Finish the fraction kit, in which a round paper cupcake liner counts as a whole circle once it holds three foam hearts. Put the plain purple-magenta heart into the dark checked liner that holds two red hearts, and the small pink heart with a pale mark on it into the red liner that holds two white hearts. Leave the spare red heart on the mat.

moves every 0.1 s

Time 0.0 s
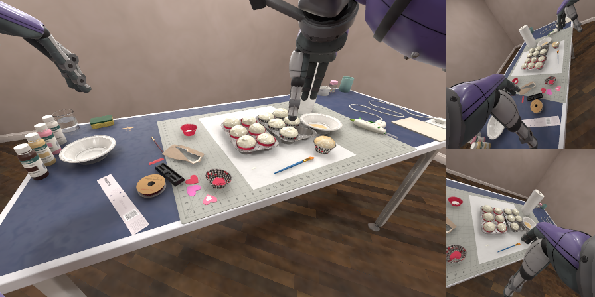C534 R535532339500600500540500592096t515488623i521606624m504606625r487607622e575509266 L435521317500600500460500408096t515512623i521394624m504394625r487393622e380527270

hold
Lm500502500
Li498500500m500519499r500511501
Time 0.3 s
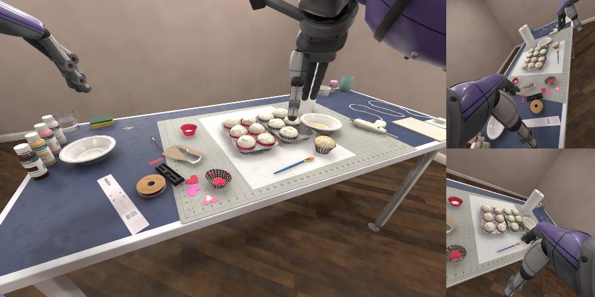C534 R535532339500600500540500592096t515488623i521606624m504606625r487607622e575509266 L435521317500600500460500408096t515512623i521394624m504395625r487393622e380527270

Li496500500m500544485r500542494
Li495500500m502556462r502564467
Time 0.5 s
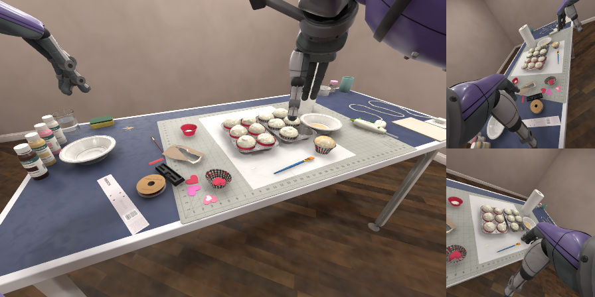C534 R535532339500600500540500592096t515488623i521606624m504606625r487607622e575509266 L435521317500600500460500408087t515512623i518395624m504426618r487420621e380527270

Li496500500m502543456r503553448
Lm502519467r503526454
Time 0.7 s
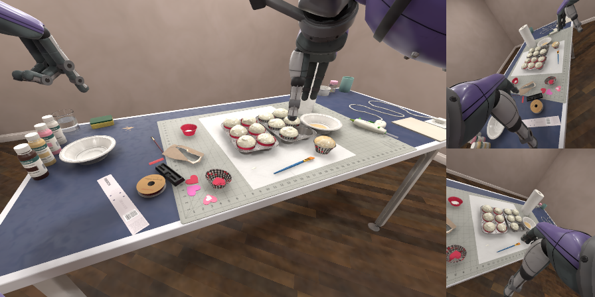C534 R535532339500600500540500592096t515488623i521606624m504606625r487607622e575509266 L435521317500600500460500408072t515512623i516395624m506455586r490460582e380527270

Lr501503475
Lm500501493r500500491
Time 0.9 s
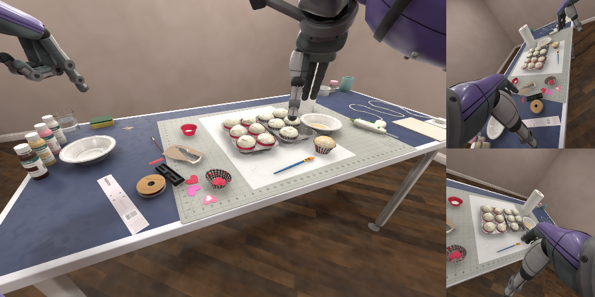C534 R535532339500600500540500592096t515488623i521606624m504606625r487607622e575509266 L435521317500600500460500408072t515512623i515395624m506456578r490460569e380527270

Li500503501m500500496r500499496
L502503502t500494501i500511501r500500498
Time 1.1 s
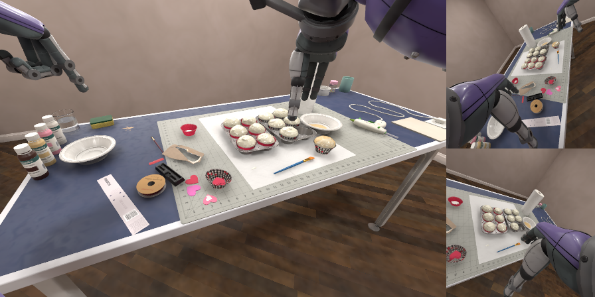C534 R535532339500600500540500592096t515488623i521606624m504606625r487607622e575509266 L435521318500600500460500408071t515512623i515396624m506456575r490460567e380527270

L505508504t500489502i500516500
L511516509t500488501i500514496
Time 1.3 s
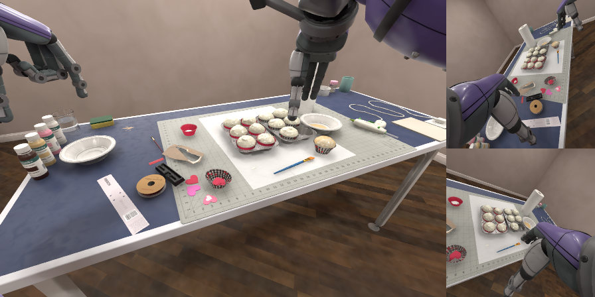C534 R535532339500600500540500592096t515488623i521606624m504606625r487607622e575509266 L436524319500600500460500408057t515505625i515408625m506456575r490460566e380528270

L517526515500499500500t500489499i500512488
L522534519t500490494i501511484
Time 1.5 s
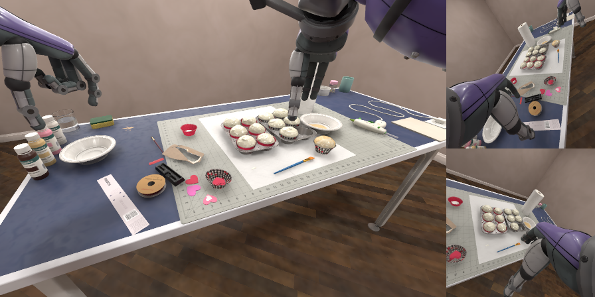C534 R535532339500600500540500592096t515488623i521606624m504606625r487607622e575509266 L440530322500600500461500408046t515498624i516417618m506456575r490460566e380528270

L526539521501499500500t500489487i500504492
L527540522501499500500t500489484i500503493
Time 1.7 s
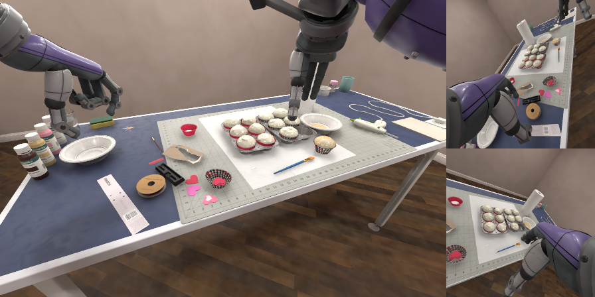C534 R535532339500600500540500592096t515488623i521606624m504606625r487607622e575509266 L446538327499600500461500408037t516490616i516420611m506456575r490460566e380528271

L528541523501499499500t501489496i500506498m500500498r500500499
L527540524501499499500t499501501i500502497m500500499r499500500
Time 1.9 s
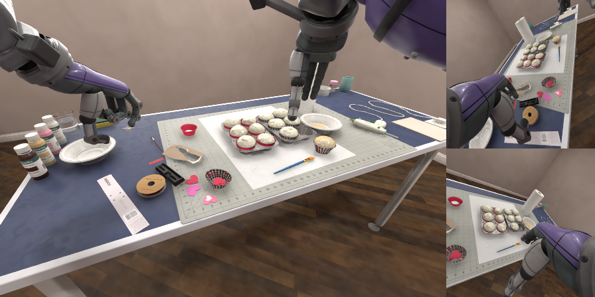C534 R535532339500600500540500592096t515488623i521606624m504606625r487607622e575509266 L451547332500600500462500408029t516484612i516424608m506456574r490460566e382529274

L527541523t500499498i500499500r499500500
L528542523500498500500t500500493i500497499r500500501
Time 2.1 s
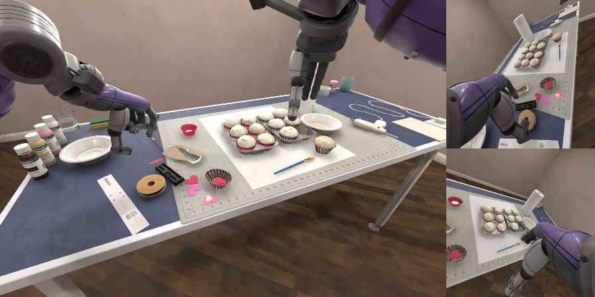C534 R535532339500600500540500592096t515488623i521606624m504606625r487607622e575509266 L457556336500600500462500407031t516485612i516422608m506456574r489460566e384530278

Re500500499 L528541523r501500500e514501522
Re500501500 L527541523501498499500t500500497e515499522
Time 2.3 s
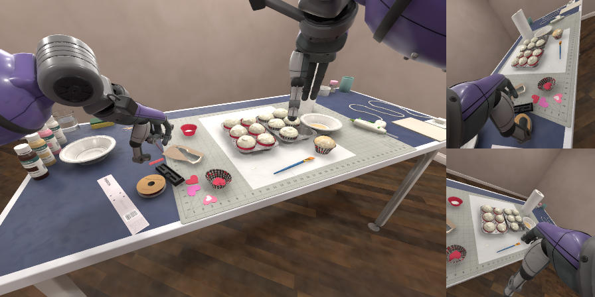C534 R535532339500600500540500592096t515488623i521606624m504606625r487607622e575509266 L463564341500600500463500407030t516484607i516421608m506456574r490460566e387530283

L526542523e516499523
L525545521501499500500e517501523
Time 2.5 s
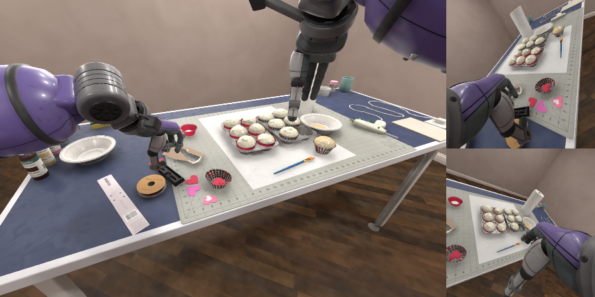C534 R535532339500600500540500592096t515488623i521606624m504606625r487607622e575510266 L468573346500600500464500407031t516484607i516421607m506456574r490460566e390530288

L523546520501499500500e518500522
L519541516e519500520
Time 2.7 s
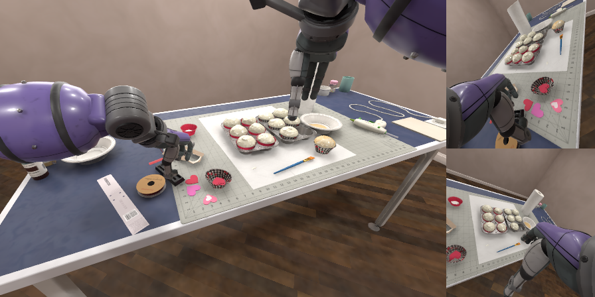C534 R535532339500600500540500592096t515488623i521606624m504606625r487607622e575509266 L473583350500600500465500406031t516485607i516421607m506456574r490460566e395530292

L515536513501499500500
L510527509
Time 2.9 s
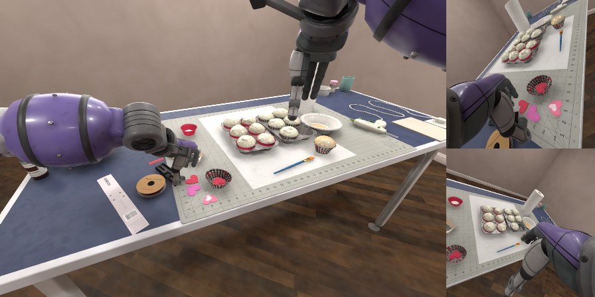C534 R535532339500600500540500592096t515488623i521606624m504606625r487607622e575509266 L475590352500600500465500406031t516485607i516421607m506456574r490460566e398530296

L506518505501499499500
L503509503
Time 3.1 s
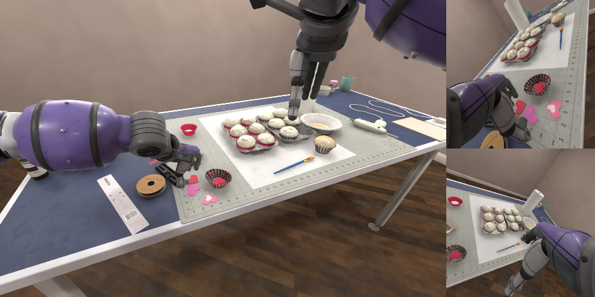C534 R535532339500600500540500592096t515488623i521606624m504606625r487607622e575509266 L477593353501600501466501406031t516485607i516421607m506456574r490460566e400531298

Le503496502
L500501501
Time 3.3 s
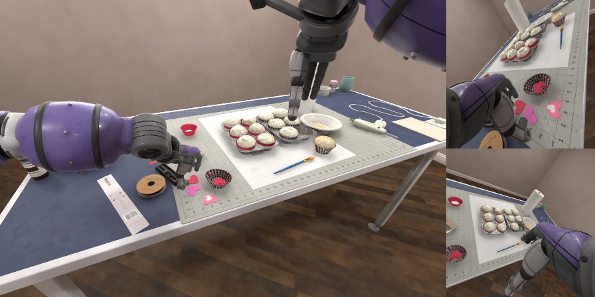C534 R535532339500600500540500592096t515488623i521606624m504606625r487607622e575510266 L477594353501600501466501406031t516485607i516421607m506456574r490460566e400531298

hold
hold
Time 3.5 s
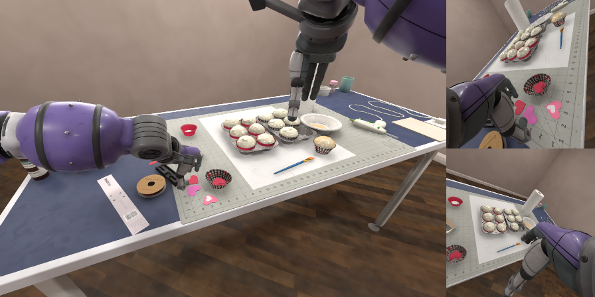C534 R535533339500600500540500592096t515488623i521606624m504606625r487607622e575510266 L477594353501600501466501406031t516485607i516421607m506456574r490460566e400530298

hold
L500506500
L500513501500501501500
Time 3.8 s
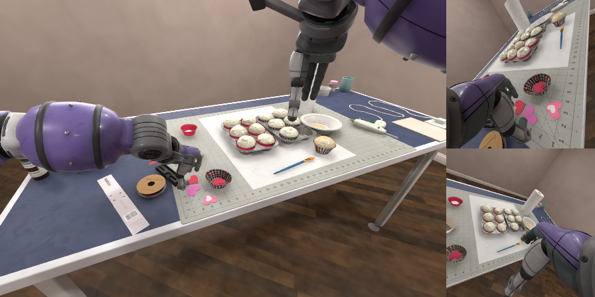C534 R535532339500600500540500592096t515488623i521606624m504606625r487607622e575510266 L477595353501600501466502406031t516485607i516421607m506456574r490460566e401531298

L501523501
L501528501500502500500e506503505
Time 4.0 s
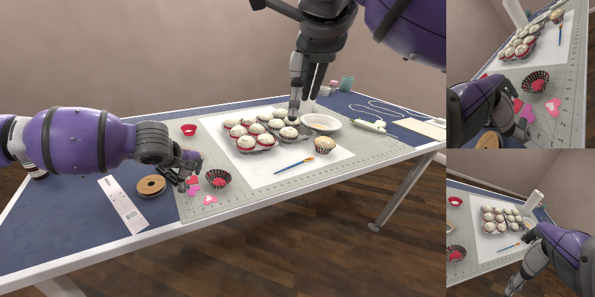C534 R535532339500600500540500592096t515488623i521606624m504606625r487607622e575510266 L477599354500600501465501406031t516485607i516421607m506456574r490460566e402532299

L500523500e505501504
L500515500
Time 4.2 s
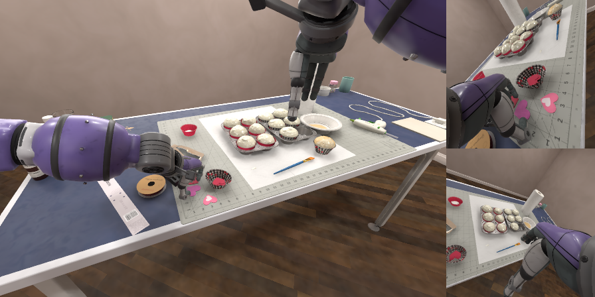C534 R535533339500600500540500592096t515488623i521606624m504606625r487607622e575510266 L477605354500600501464501407031t516485607i516421607m506456574r490460566e403532300

L500509500
L500507500
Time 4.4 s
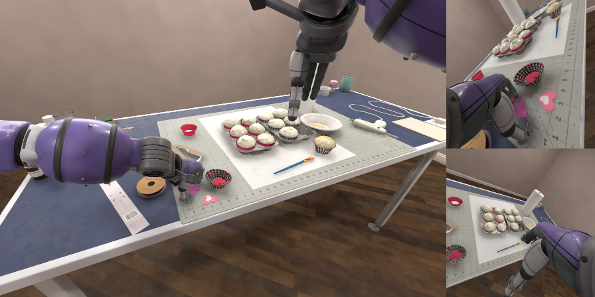C534 R535532339500600500540500592096t515488623i521606624m504606625r487607622e575510266 L477607353500600501464501407031t516485607i516421607m506456574r490460566e403532300

L500504500
hold
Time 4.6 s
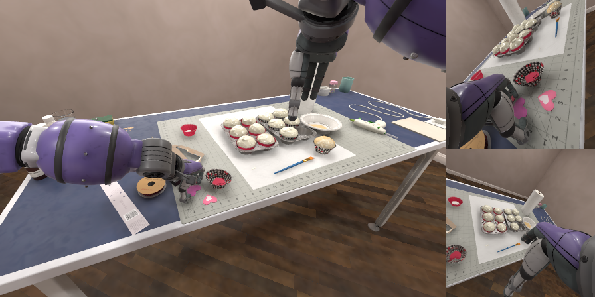C534 R535532339500600500540500592096t515488623i521606624m504606625r487607622e575510266 L477607354500600501464501407030t515484607i516421607m506456574r490460566e403532301

hold
Lt501495499i500505500
L499502500
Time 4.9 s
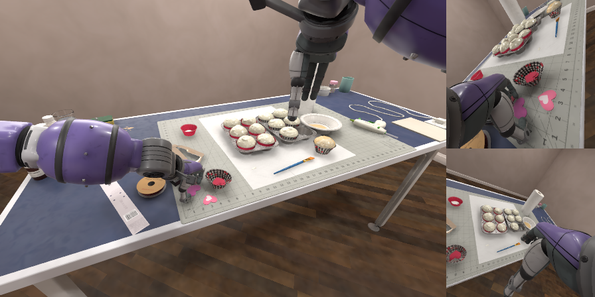C534 R535532339500600500540500592096t515488623i521606624m504606625r487607622e575510266 L477607354500600501464501407028t516483607i516424607m506456574r490460566e403532301

hold
Lt501496500i501504500
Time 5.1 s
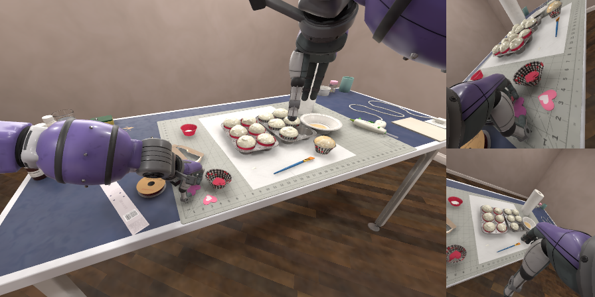C534 R535532339500600500540500592096t515488623i521606624m504606625r487607622e575510266 L477607354500600501464501407024t516480606i516426607m506456574r490460566e403532301

Lt500501500i500501500
Lt500499500i500503499m500500499r500500498
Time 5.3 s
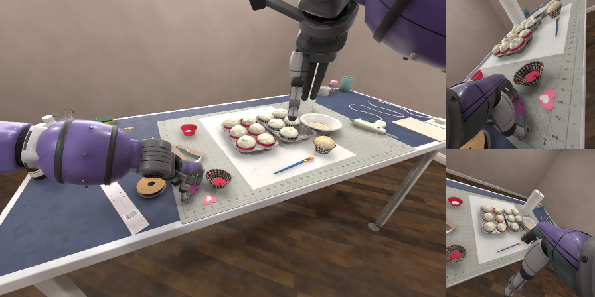C534 R535532339500600500540500592096t515488623i521606624m504606625r487607622e575510266 L477607354500600501464501407023t516479606i517427607m506456574r490460566e403532301

Lt500499500m500500497r500500497
Lt500497500i500503500
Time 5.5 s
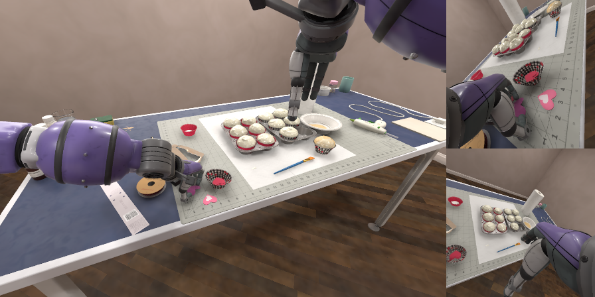C534 R535532339500600500540500592096t515488623i521606624m504606625r487607622e575510266 L477607353500600501464501407022t516479606i517428606m506456572r490460564e403532301

Lt500497500i500503500m500500497r500500497
Lt501495499i501505499m500500497r500500497
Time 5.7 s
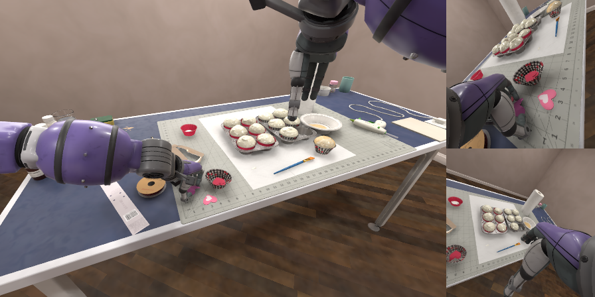C534 R535532339500600500540500592096t515488623i521606624m504606625r487607622e575510266 L477607353500600501464501407019t516477606i517430607m506456570r490460562e403532301

Lt501495499i501505499m500500497
L500498500t501495499m500500497r500500497
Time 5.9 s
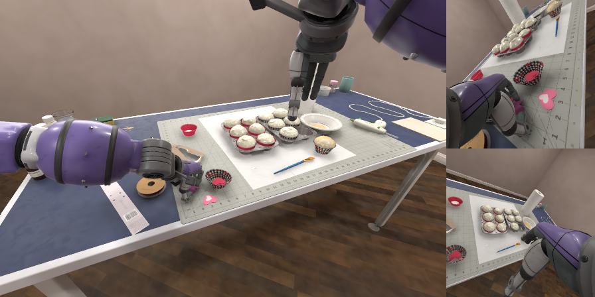C534 R535532339500600500540500592096t515488623i521606624m504606625r487607622e575510266 L477607353500600501464501407014t517474605i518433606m506456568r490460561e403532300

L500494500i500501500m500500497
L501487500t500500501i500499501m500500497r500499498
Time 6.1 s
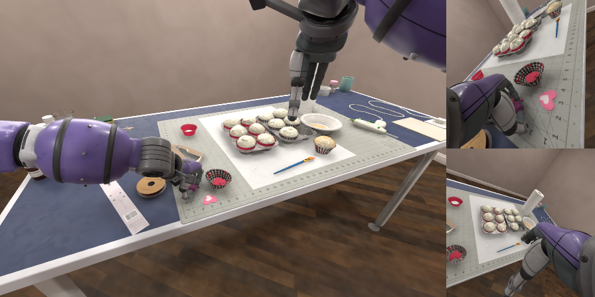C534 R535532339500600500540500592096t515488623i521606624m504606625r487607622e575509266 L477606353500600501464501407012t517472605i518434606m506456566r490460559e403532300

L501479500t499502501i499498501
L506476502500497500500i499497501m500500501r499499500
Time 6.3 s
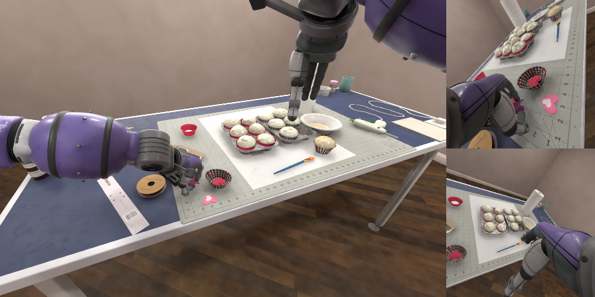C534 R535532339500600500540500592096t515488623i521606624m504606625r487607622e575509266 L477601353500600501465501407014t517474606i517433607m506456565r490459558e402531300

L515478506500492500500t500502500m500500503r500500502
L525485510500488500500t500502500m500500504r500500503
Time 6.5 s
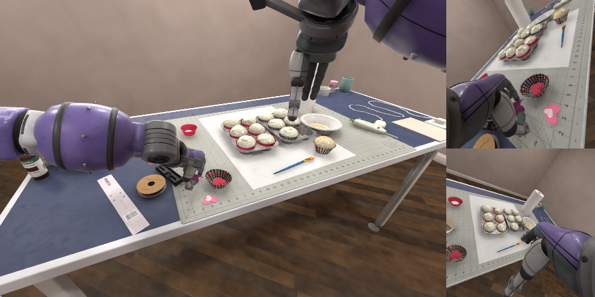C534 R535532339500600500540500592096t515488623i521606624m504606625r487607622e575510266 L481596355500600501471501404016t517475606i517431607m506456567r490459559e405529302

L532494512500485500500i500499500m500500503r500501503
L532499512500485500500m500500503r500500503
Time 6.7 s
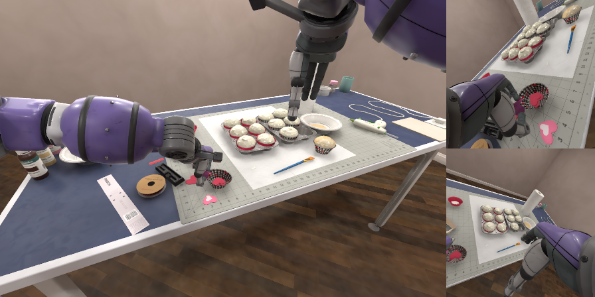C534 R535532339500600500540500592096t515488623i521606624m504606625r487607622e575509266 L488596358500600501482501402017t517476606i517430607m506456569r490459561e412527306

L529500511500486500500
L521502508500488500500m500500502r500500502
